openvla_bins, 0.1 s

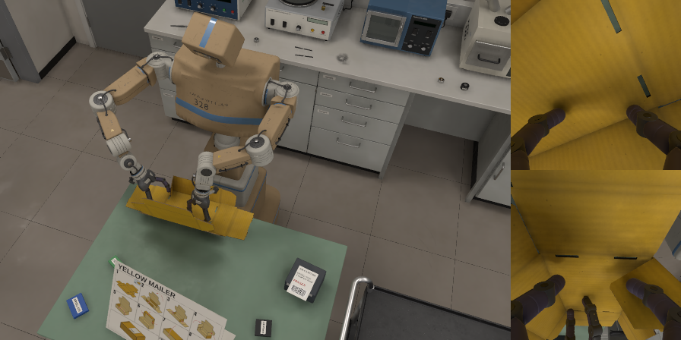R -383 114 1922, 50 64 58, 31 -76 58, 65, tips 0 -41 146, 0 40 146. L -240 197 1896, -20 73 65, 69 58 -43, 65, tips 0 41 146, 0 -41 147. Base. Camera 2506, 1 -61 -79

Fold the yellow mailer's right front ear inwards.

137 128 130 130 123 132 130 128 128 128 128 128 128 128 128 128 128 128 128 149 128 128 128 128 128 128 128 128 128
